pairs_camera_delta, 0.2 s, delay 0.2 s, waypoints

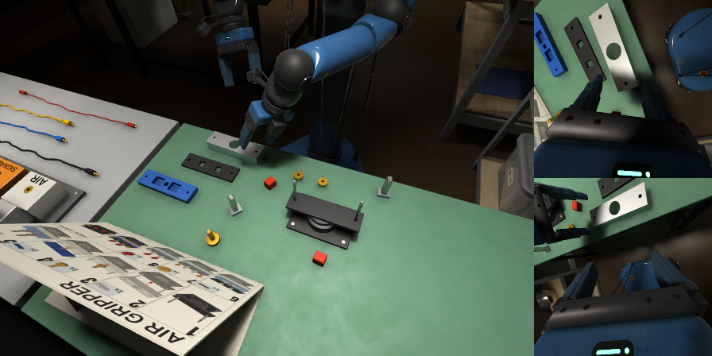R -68 -269 771, 16 90 40, -79 -13 60, 94. L -26 -97 714, -34 49 80, 84 -21 49, 68. Base. Camera 1433, -8 -60 -80

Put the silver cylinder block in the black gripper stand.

R: position x=+0 y=+0 z=+0 | L: position x=-51 y=-10 z=+22 rotation rx=+15.5 ry=-12.0 rz=-26.5
